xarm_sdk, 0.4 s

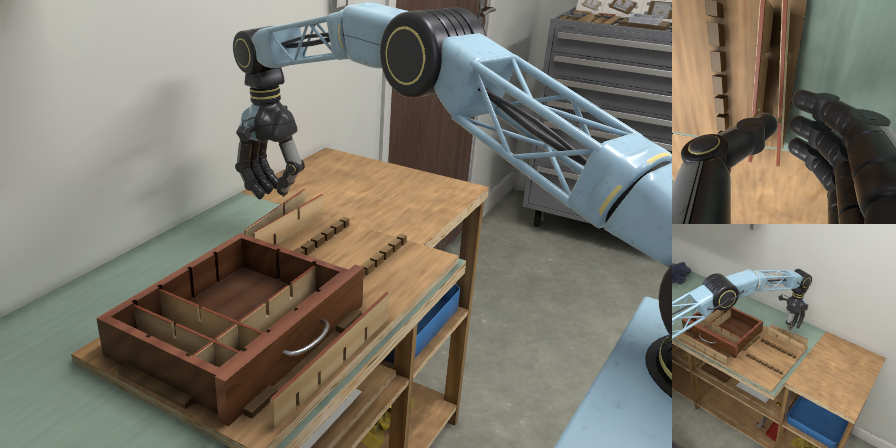R 931 -270 123, -8 -1 -100, 99 13 -8, 13, tips 0 -20 175, 30 17 178, 0 17 178, -30 17 178. Base. Camera 60 725 700, 52 -73 -45, -81 -59 1
arm.set_servo_cartesian([931.4, -269.8, 122.5, -175.4, -0.2, 97.3])
arm.set_gripper_position(72)
arm.move_thumb(0.0, -19.6, 175.4)
arm.move_index(30.3, 16.7, 177.8)
arm.move_middle(0.0, 16.6, 178.0)
arm.move_ring(-30.3, 16.9, 177.7)
base.move(0.0, 0.0, 0.0)

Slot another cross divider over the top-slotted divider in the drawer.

arm.set_servo_cartesian([931.7, -269.1, 111.1, -175.4, -0.2, 97.3])
arm.set_gripper_position(71)
arm.move_thumb(0.0, -19.6, 175.6)
arm.move_index(30.3, 16.8, 177.8)
arm.move_middle(0.0, 16.3, 177.9)
arm.move_ring(-30.3, 17.0, 177.7)
